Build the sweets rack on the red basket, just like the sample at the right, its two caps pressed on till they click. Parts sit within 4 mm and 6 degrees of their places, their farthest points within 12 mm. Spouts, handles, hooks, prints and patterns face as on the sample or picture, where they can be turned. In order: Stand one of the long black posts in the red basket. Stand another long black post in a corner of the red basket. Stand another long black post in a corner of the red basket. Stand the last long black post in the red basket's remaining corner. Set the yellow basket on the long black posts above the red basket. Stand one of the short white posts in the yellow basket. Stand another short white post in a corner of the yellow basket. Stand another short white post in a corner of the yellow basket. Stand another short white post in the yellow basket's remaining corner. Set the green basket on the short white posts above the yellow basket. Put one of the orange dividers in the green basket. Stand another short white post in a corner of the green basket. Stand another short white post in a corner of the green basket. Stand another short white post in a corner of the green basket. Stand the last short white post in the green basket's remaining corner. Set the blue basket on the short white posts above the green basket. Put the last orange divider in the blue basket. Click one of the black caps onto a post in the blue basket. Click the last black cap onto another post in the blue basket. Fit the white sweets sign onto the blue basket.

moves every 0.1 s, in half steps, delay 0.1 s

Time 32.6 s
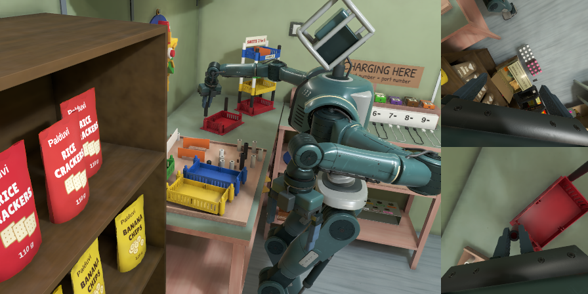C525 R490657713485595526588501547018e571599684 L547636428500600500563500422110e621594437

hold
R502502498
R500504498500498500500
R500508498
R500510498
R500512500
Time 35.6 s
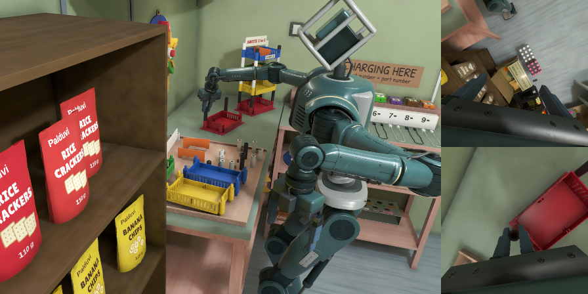C525 R490663712484595527588501548018e571602684 L548637427500600500563500422110e621594437

hold
hold
R502540502
R502544502
hold
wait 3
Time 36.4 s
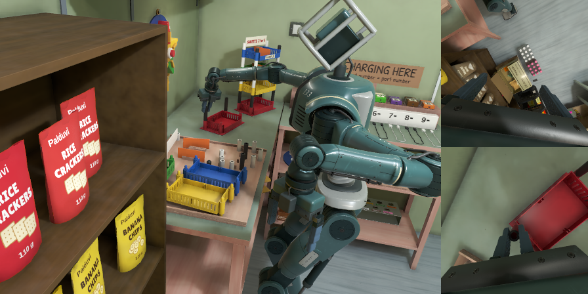C525 R490664712483595527588501548018e571602684 L548637427500600500563500422110e621594437

R504546501
R504548501
hold
hold
R504548501
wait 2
R500532500
R498516500
R498510500
R498506500498498498510
R498506498498498500508
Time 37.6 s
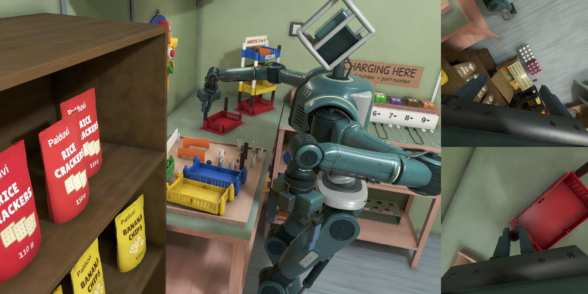C525 R489664712485595526588501548020e571602683 L547636428500600500563500422110e621595437

hold
R500500500
R500494500
R500480500
R500462502
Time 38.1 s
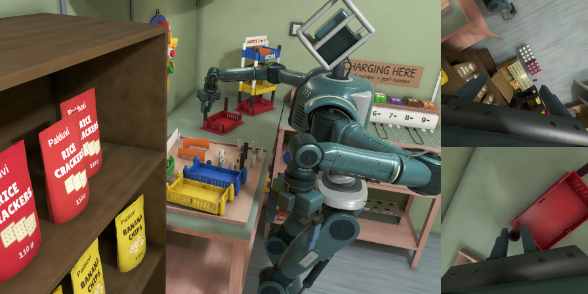C525 R489663712484595525587501549026e571601683 L547636428500600499563500422110e621594437

R499458504
R497466507
R497482505
hold
hold
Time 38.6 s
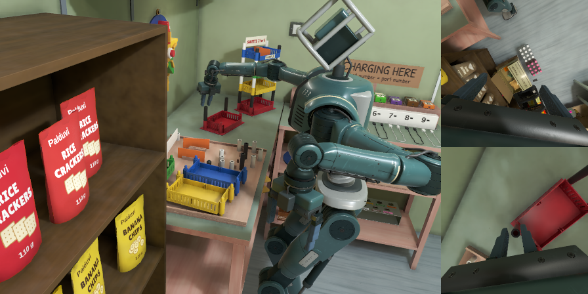C525 R489655713485595525587501549026e571599684 L547636428500600500563500422110e621594437

R500500500500500500474
hold
hold
hold
hold
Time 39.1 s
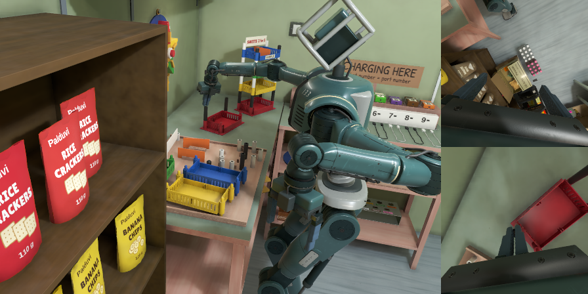C525 R489655713485595525587501549000e571599684 L547636428500600500563500422110e621594437

hold
R500502500
R500508500
R500514500
R500516500
R500518502
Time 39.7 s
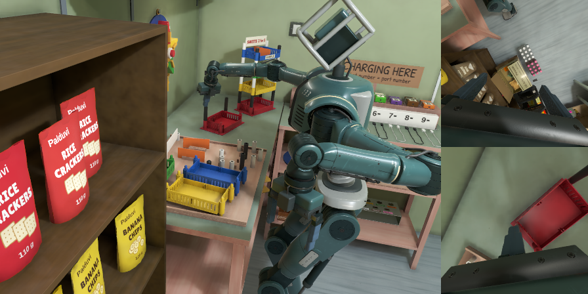C525 R489656713484595525587501549000e571599683 L547636428500600500563500422110e621594437

R502526502
R502532502
R504538501
R504542501
R505550503e498508498
